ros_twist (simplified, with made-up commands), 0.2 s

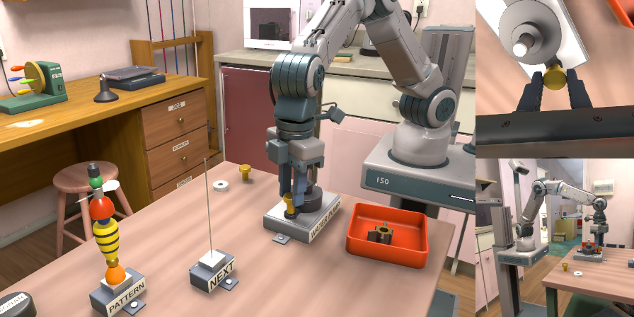R 621 -144 1040, 1 -1 -100, 47 88 0, 28. Base. Camera 1187 113 1395, -76 -50 -41, -54 84 -3

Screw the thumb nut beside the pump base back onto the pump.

twist: {linear: {x: -0.004, y: 0.003, z: 0.000}, angular: {x: 0.02, y: -0.02, z: -1.52}}
gripper: {position: 0.000}
cmd_vel: {linear: {x: 0.000, y: 0.000}, angular: {z: 0.00}}
